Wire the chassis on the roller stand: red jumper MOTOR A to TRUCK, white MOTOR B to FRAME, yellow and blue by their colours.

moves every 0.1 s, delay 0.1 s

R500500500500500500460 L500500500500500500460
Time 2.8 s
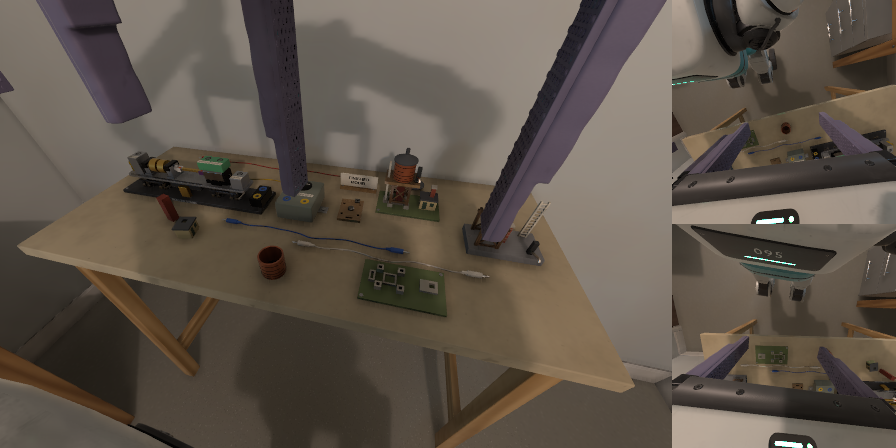C542 R508530288500600500406500535128e570477248 L452515297501600499406501535128e396476256

R506504504500502500460 L501502503501499498460e494505503
R514509511500504500460 L502505507503498494460e485513509
R520513517500506500460 L504512517505497491500e481518512
R523515519500509499460 L506520529506495489500
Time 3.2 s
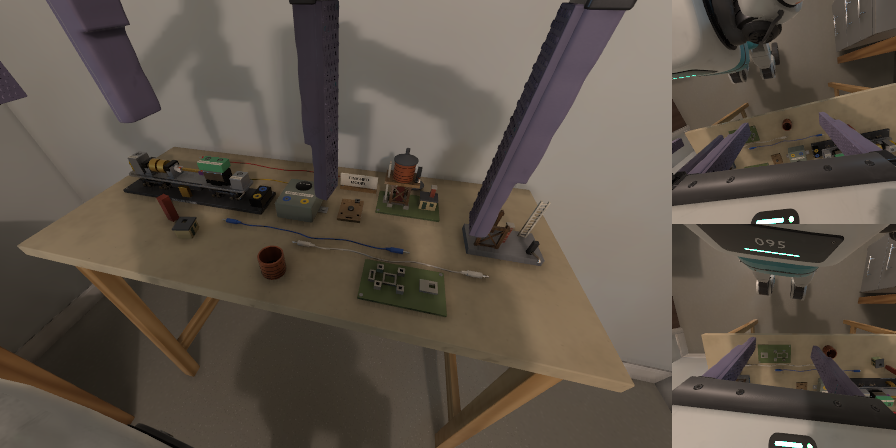C541 R512532291500600500408500539092e572478249 L453517300506600503406505533124e393479258

R525516519500512499460 L508525536505493489460
R527517521501514498460 L508527538505491490460
R527517520501515497460 L508527539505489492460
R524516519502516497473e504502501 L508527539505488495472
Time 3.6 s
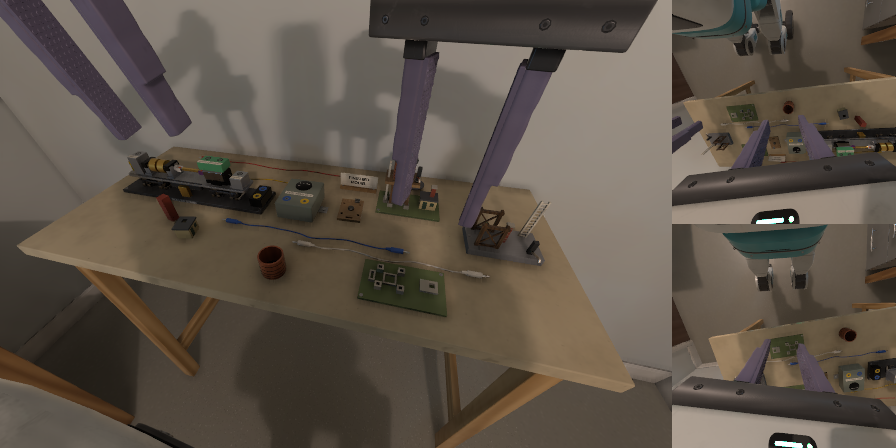C542 R524540301503600500419502558048e578482251 L457529317522597513404519520034e385488265

R523515518502516496500e502500500 L509527539503488498500
R522514517502516496500e500501502 L509527538502487501500
R521514518502516496500 L510526537502486505500e525485519
R521513518503515496500 L511523534501486507500e529488526
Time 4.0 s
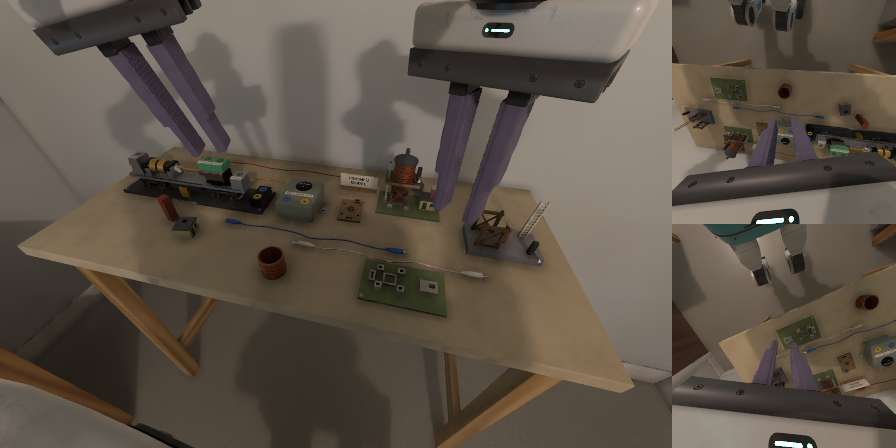C542 R533546308508600501433504574023e579482251 L460540332519596519402518504025e389486270

R521513517503514496500 L511521530501487509500e531492531
R520513516503514495500 L509519528501487510500e533495532
R519512515503512496500 L508518527501489510500e533500532
R517511513502510497500 L508518526500491509500e530505532
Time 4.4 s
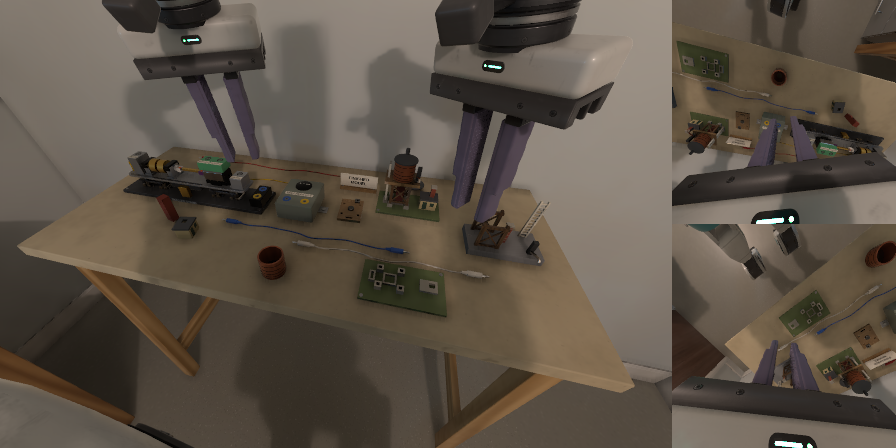C542 R543553316515599503453504588023e578484254 L465551347498598522402502482025e407482286

R512507509501507498500 L506513518500493507500e521506524
R504503504501503499500 L502506508
hold
hold
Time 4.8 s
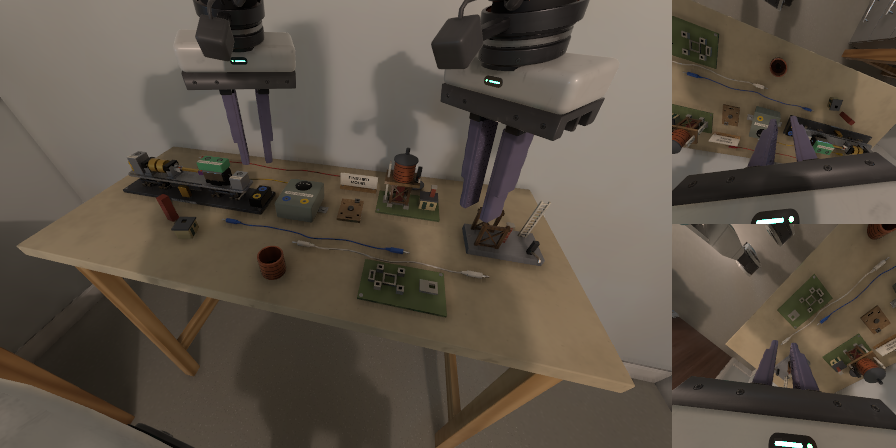C542 R546555318517598503459504591023e577485255 L466554352490597521403495476025e412483293

hold
B500500503
B500500509
B500500519
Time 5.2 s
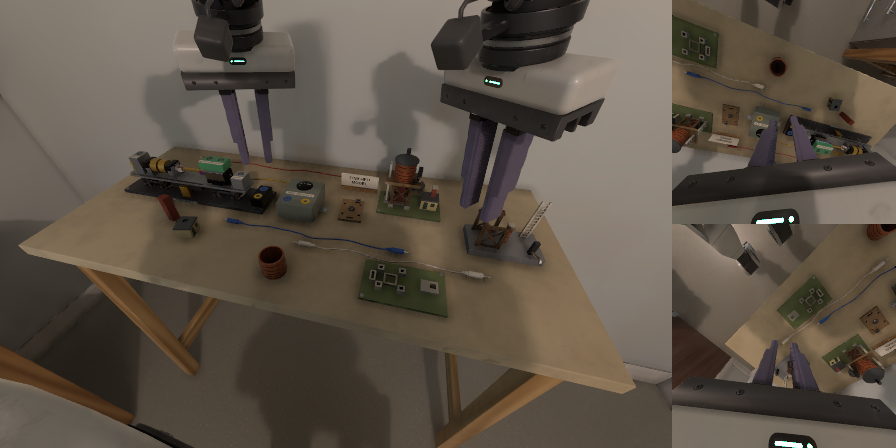C542 R546555318517598503459504591023e577485255 L466554352491597521403496476025e412483293

L500500500 B500500529
L499500500 B500500537
R499500500 B500500545
B500500553
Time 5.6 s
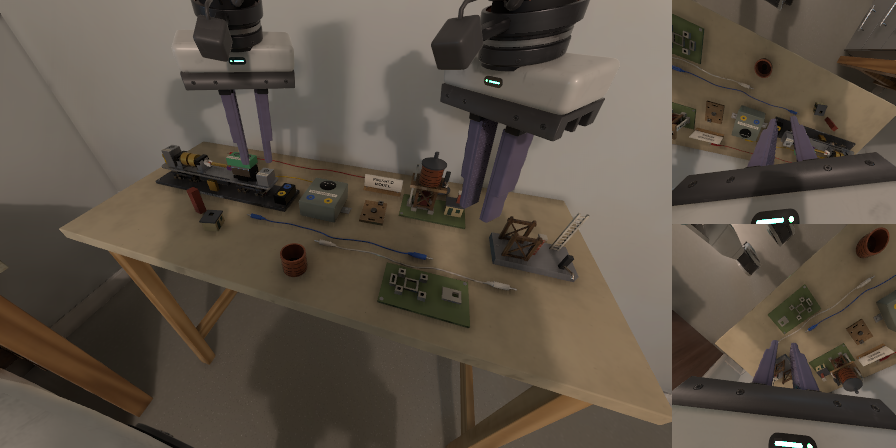C542 R546555318517598503459504591023e577485255 L466554352491597521403496476025e412484293

R499500501 B500500560
L499500500 B500500566
B500500571
B500500574
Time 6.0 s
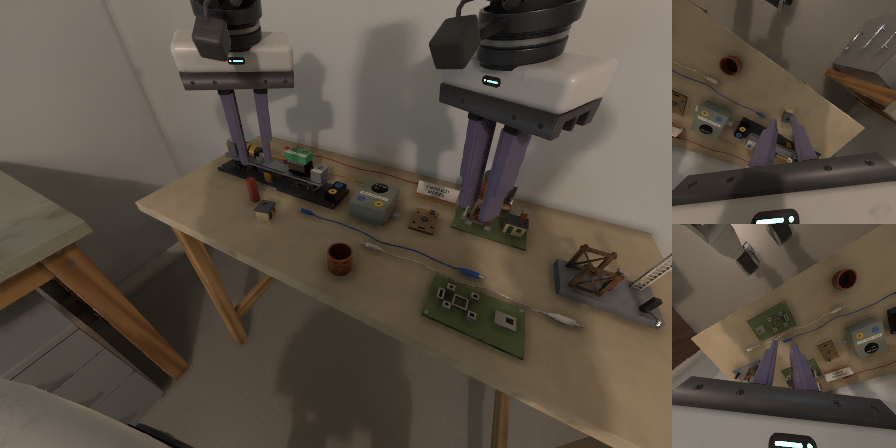C542 R546555319517598503459504591023e578485252 L466554352491597521403496476025e414484295

B500500577
L500500499 B500500579
B499500580
B499500579
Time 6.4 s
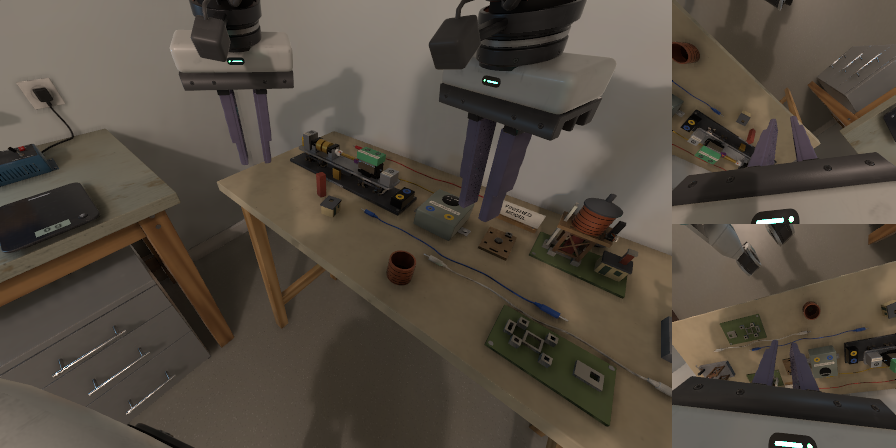C542 R546555319518598503459504591023e577485255 L466554351491597521403496476025e412484292

B500500577
R500500500 B500500574
B500500570
B500500565
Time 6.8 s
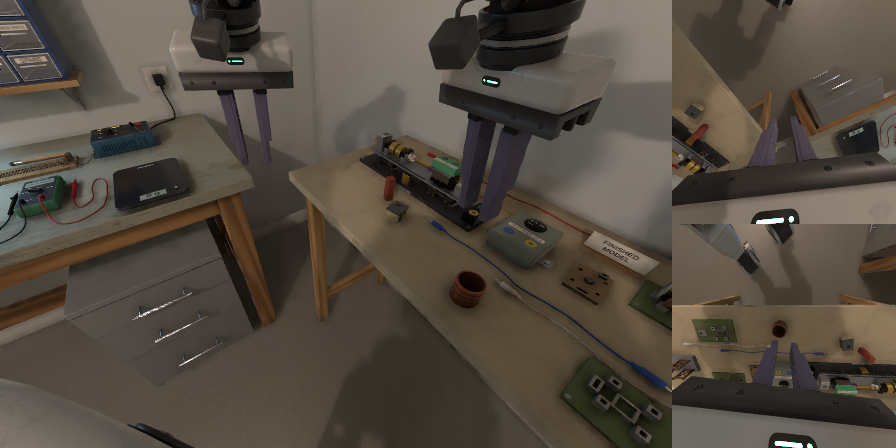C542 R546555319518598503459504591023e578485253 L466554351491597521403496477025e414484295

B500500559
B500500553
B500500545
B500500537
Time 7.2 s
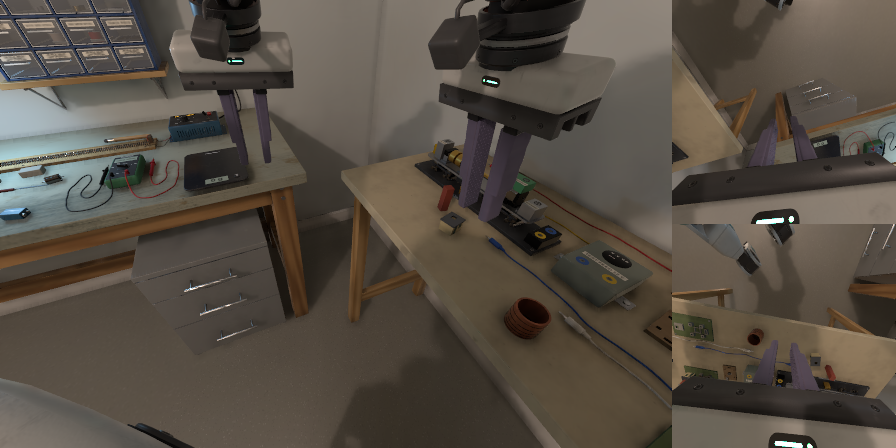C542 R546555319518598503459504591023e577485255 L466554351491597521403496477025e412484292

R501500499 L501500500 B500500528
B500500519
R501500500 B500500509
R501500500 L502500501 B504500502
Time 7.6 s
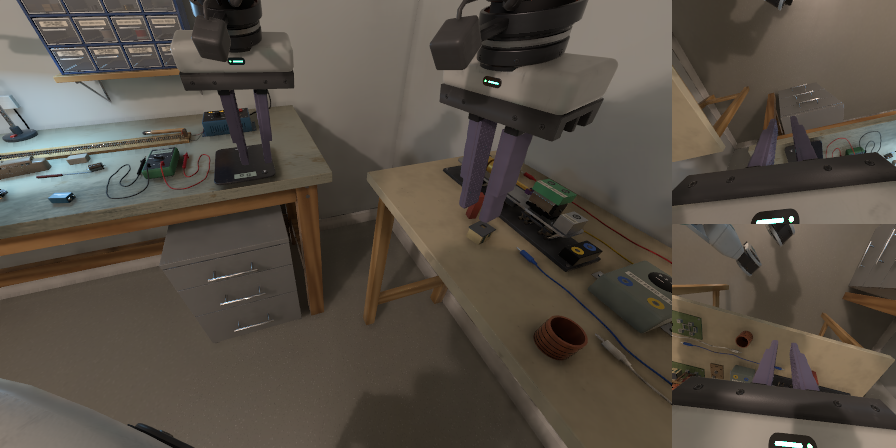C542 R546555318518598503459504591023e578485254 L466554352491597521403496477025e412484293

B513500501
L501500501 B526500502
B538500504
B548500505
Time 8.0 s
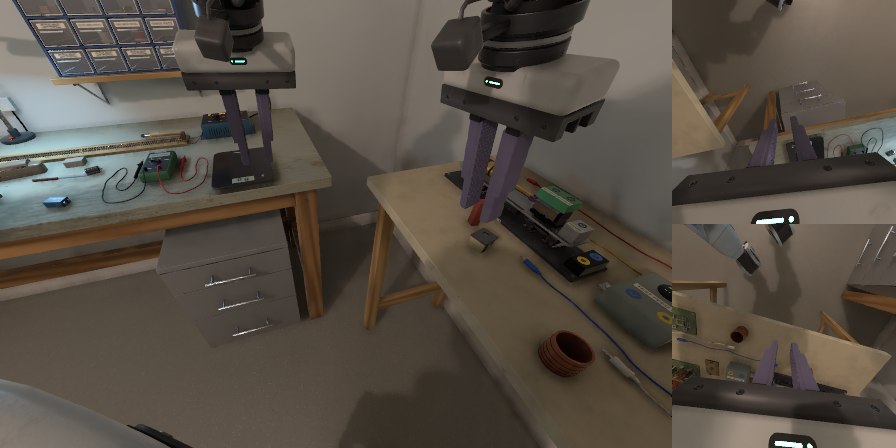C541 R546555318518598504459504591023e578485255 L466554352491597522403496476025e412483293

B556500506
B561500506
L500501501 B562501506
B560501506
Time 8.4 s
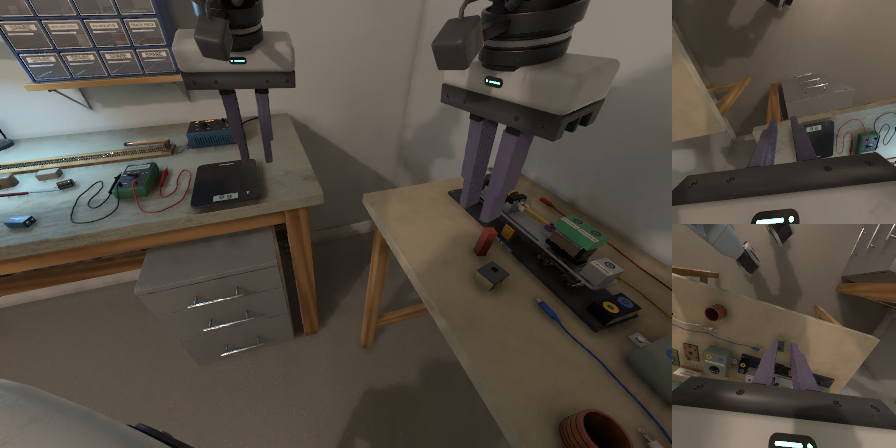C542 R546555318517598503459504591023e577485254 L466554352491597521403496476025e412483292

B556500506
B550500505
B541500504
B530500503
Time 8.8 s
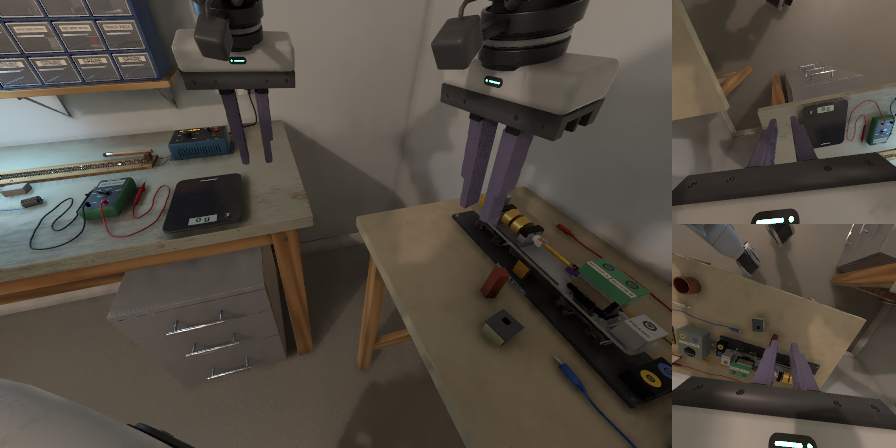C542 R546555318517598503459504591023e577485252 L466554352491597521403496476025e411483290

B518500502
B506500500
B500500493
B499500482
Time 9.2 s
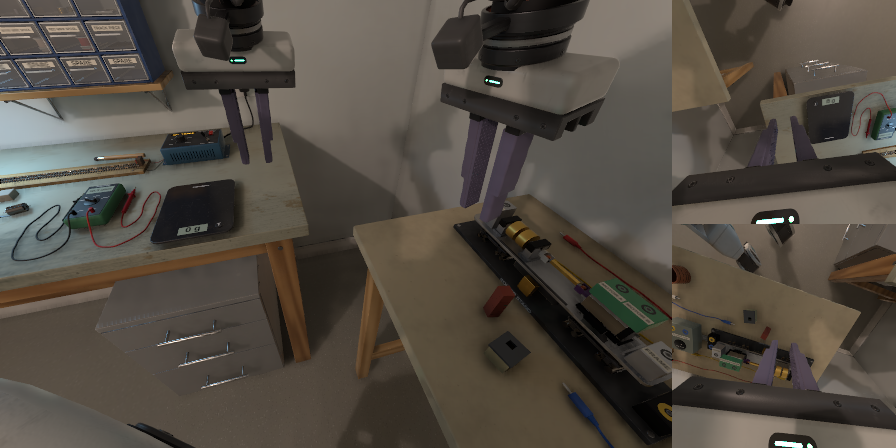C542 R546555318517598503459504591023e578485255 L466554352491597521403496476025e412483293

B500500471
L502501501 B501500461
R501500500 B501500452
B501500444
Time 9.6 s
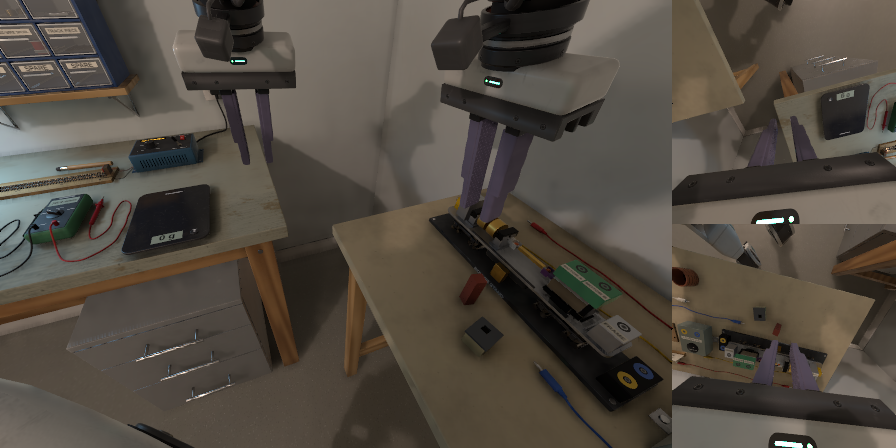C542 R546555318517598503459504591023e577485256 L467554352491597521403496476025e411483291

R501500499 L501499500 B501500437
B501500431
R501500500 B501500427
B500500424
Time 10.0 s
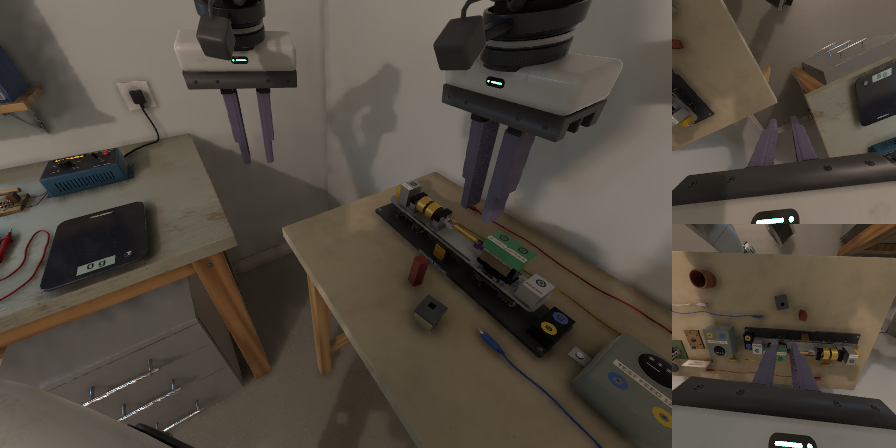C542 R547555318517598503459504591023e577485257 L467554352491597521403496476025e410483290

B500500423
B501500423
B501500425
B501500429
